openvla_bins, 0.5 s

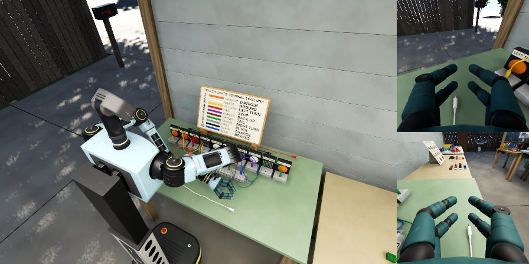R 178 336 1139, 83 51 -22, -53 60 -60, 19, tips 19 -18 131, 19 18 131, -19 18 131, -19 -18 131. L -299 102 1467, -50 -26 83, 83 -42 37, 19, tips 19 18 131, 19 -18 131, -19 -17 131, -19 18 131. Base. Camera 1154, -9 -75 -66

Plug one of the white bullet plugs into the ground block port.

131 177 151 128 128 128 43 128 128 128 128 128 128 128 128 128 128 128 128 121 174 157 127 123 124 44 128 128 128 128 128 128 128 128 128 128 128 128 128 128 128
